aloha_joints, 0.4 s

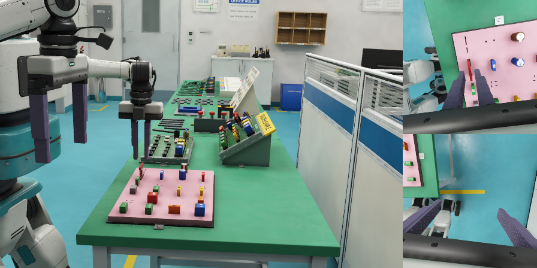R joints 111 66 -82 116 -69 110 -126, 360 -301 1061, 0 0 -100, 0 -100 0, 128. L joints 78 59 -78 132 87 -96 -10, 334 221 892, 0 0 -100, 99 15 0, 22. Torso joints 329. Base. Camera 753 -1013 1280, -18 96 -24, 98 19 3
[1.364, 1.035, -1.355, 2.303, 1.515, -1.672, -0.169, 0.17, 1.943, 1.154, -1.429, 2.027, -1.206, 1.927, -2.191, 1.00, 0.329, 0.000, 0.000, 0.000]

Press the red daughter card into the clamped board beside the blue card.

[1.352, 1.039, -1.360, 2.303, 1.502, -1.659, -0.174, 0.17, 1.942, 1.155, -1.430, 2.028, -1.206, 1.926, -2.191, 1.00, 0.329, 0.000, 0.000, 0.000]
